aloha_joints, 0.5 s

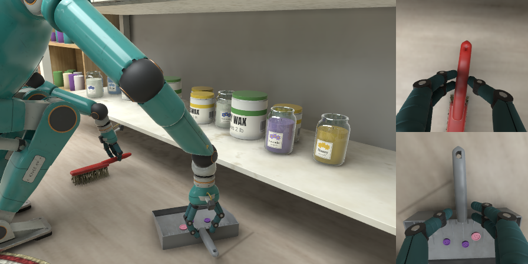R joints 44 65 -37 68 65 -46 -141, 410 -517 62, -3 -6 -100, -89 46 0, 34, tips 0 -27 146, 12 25 147, -12 25 147. L joints 59 30 -47 83 8 -66 152, 497 116 72, 30 3 -95, 2 -100 -2, 17, tips 0 17 145, 12 -16 146, -12 -17 146. Torso joints 24. Camera -159 -1048 628, 67 67 -32, 71 -71 2
[1.027, 0.518, -0.822, 1.457, 0.142, -1.146, 2.651, 0.13, 0.000, 0.017, 0.145, 0.012, -0.016, 0.146, -0.012, -0.017, 0.146, 0.771, 1.140, -0.644, 1.180, 1.131, -0.796, -2.467, 0.27, 0.000, -0.027, 0.146, 0.012, 0.025, 0.147, -0.012, 0.025, 0.147, 0.024]

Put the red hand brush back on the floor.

[1.025, 0.518, -0.822, 1.460, 0.139, -1.148, 2.652, 0.25, 0.000, 0.028, 0.146, 0.012, -0.026, 0.147, -0.012, -0.027, 0.146, 0.621, 1.436, -0.537, 1.593, 1.190, -0.885, -2.257, 0.46, 0.000, -0.038, 0.146, 0.012, 0.037, 0.147, -0.012, 0.038, 0.146, 0.024]
